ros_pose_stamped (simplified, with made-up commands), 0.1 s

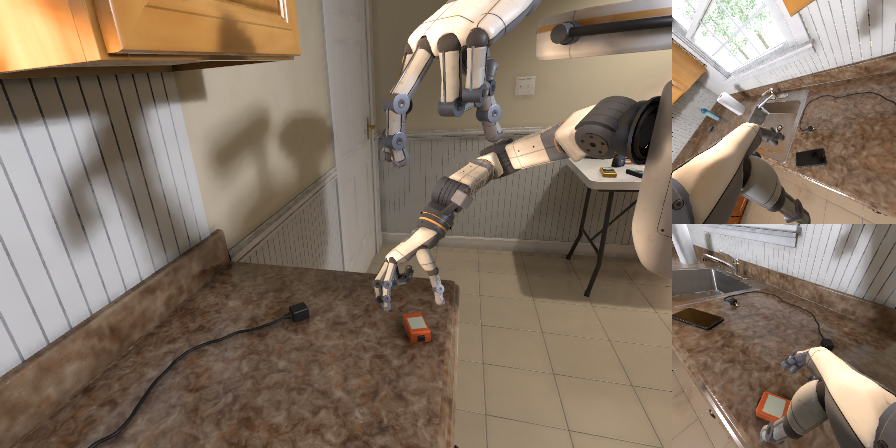R 404 -285 72, 19 43 -88, 92 -38 1, 86, tips 15 -4 124, 24 97 126, 6 97 125, -10 40 66, -21 39 60. L 527 -72 411, 0 0 -100, -100 0 0, 96, tips 15 12 123, 23 -106 124, 6 -106 125, -10 -40 66, -21 -39 60. Camera 773 196 478, -39 -84 -37, -89 45 -8
right_pose: {position: {x: 0.4044, y: -0.2845, z: 0.0721}, orientation: {x: -0.805, y: -0.540, z: -0.207, w: 0.131}}
right_gripper: {position: 0.0858}
right_thumb: {thumb_x: 0.0150, thumb_y: -0.0037, thumb_z: 0.1244}
right_index: {index_x: 0.0240, index_y: 0.0972, index_z: 0.1256}
right_middle: {middle_x: 0.0060, middle_y: 0.0969, middle_z: 0.1253}
right_ring: {ring_x: -0.0099, ring_y: 0.0400, ring_z: 0.0659}
right_little: {little_x: -0.0209, little_y: 0.0391, little_z: 0.0597}
left_pose: {position: {x: 0.5266, y: -0.0720, z: 0.4115}, orientation: {x: 0.707, y: -0.707, z: 0.000, w: 0.001}}
left_gripper: {position: 0.0960}
left_thumb: {thumb_x: 0.0151, thumb_y: 0.0123, thumb_z: 0.1230}
left_index: {index_x: 0.0232, index_y: -0.1055, index_z: 0.1243}
left_middle: {middle_x: 0.0059, middle_y: -0.1062, middle_z: 0.1253}
left_ring: {ring_x: -0.0097, ring_y: -0.0402, ring_z: 0.0663}
left_little: {little_x: -0.0215, little_y: -0.0392, little_z: 0.0597}

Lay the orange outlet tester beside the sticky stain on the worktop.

right_pose: {position: {x: 0.4038, y: -0.2850, z: 0.0715}, orientation: {x: -0.806, y: -0.540, z: -0.206, w: 0.131}}
right_gripper: {position: 0.0804}
right_thumb: {thumb_x: 0.0150, thumb_y: 0.0021, thumb_z: 0.1244}
right_index: {index_x: 0.0239, index_y: 0.0916, index_z: 0.1256}
right_middle: {middle_x: 0.0060, middle_y: 0.0908, middle_z: 0.1253}
right_ring: {ring_x: -0.0108, ring_y: 0.0401, ring_z: 0.0661}
right_little: {little_x: -0.0213, little_y: 0.0392, little_z: 0.0597}
left_pose: {position: {x: 0.5266, y: -0.0719, z: 0.4116}, orientation: {x: 0.707, y: -0.707, z: 0.000, w: 0.001}}
left_thumb: {thumb_x: 0.0151, thumb_y: 0.0120, thumb_z: 0.1231}
left_index: {index_x: 0.0226, index_y: -0.1057, index_z: 0.1242}
left_middle: {middle_x: 0.0055, middle_y: -0.1062, middle_z: 0.1253}
left_ring: {ring_x: -0.0098, ring_y: -0.0402, ring_z: 0.0661}
left_little: {little_x: -0.0213, little_y: -0.0392, little_z: 0.0597}
